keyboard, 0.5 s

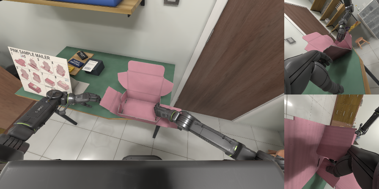R 106 615 315, -2 53 85, -99 10 -8, 0, tips 13 34 104, 18 46 105, 3 42 105, -10 40 102, -23 40 92. L -296 605 332, 46 88 10, -86 47 -19, 66, tips 12 0 104, 18 -79 105, 3 -79 105, -11 -79 102, -23 -80 90. Base. Head 0 56. Camera 1437, 0 83 56, 100 0 0

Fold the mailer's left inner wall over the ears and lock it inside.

L> d54 r28 w1 e3 l3
